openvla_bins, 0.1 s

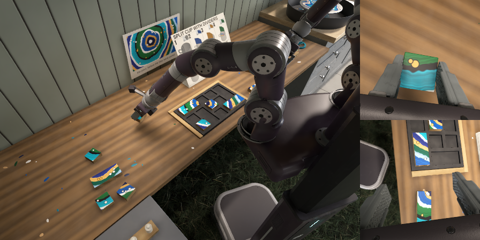R 425 -267 1059, -52 68 52, -68 -70 23, 94. L -191 -32 1041, -50 33 80, 52 -63 58, 50. Base. Camera 844, -1 -67 -74

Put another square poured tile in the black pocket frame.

128 128 128 128 128 128 255 136 126 129 129 137 139 108 128 128 128
